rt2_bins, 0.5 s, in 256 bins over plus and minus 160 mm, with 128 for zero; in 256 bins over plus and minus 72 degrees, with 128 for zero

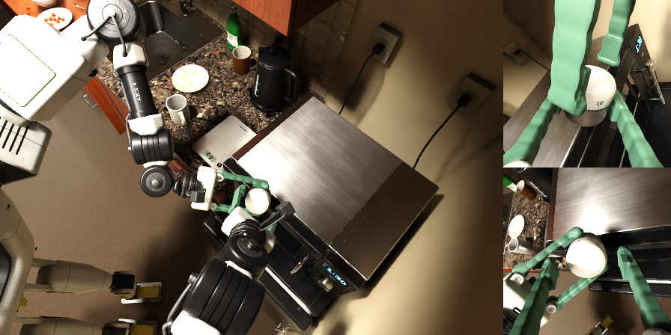R 645 197 1237, 13 67 -73, 77 -54 -36, 88. L 652 230 1202, 96 -8 -26, -23 -70 -68, 59. Camera 629 -47 1912, 1 46 -89, 100 0 1

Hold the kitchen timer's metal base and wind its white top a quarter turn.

0 129 133 123 127 129 128 156 128 128 128 128 128 128 154
